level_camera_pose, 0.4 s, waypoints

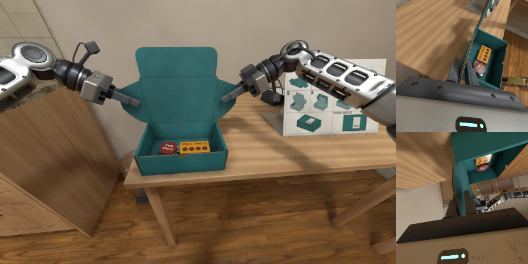R 90 168 423, -82 57 4, -3 2 -100, 14. L -198 168 394, 76 57 31, 36 2 -93, 15. Base. Head -7 36. Camera 1122, 0 59 81, 100 0 0
R522542356418557504497502400014 L450542349576557531536502407015 B500500500 E500500

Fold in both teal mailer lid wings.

R521542352430557543449502414014 L453542345551557565578502437012 E501500
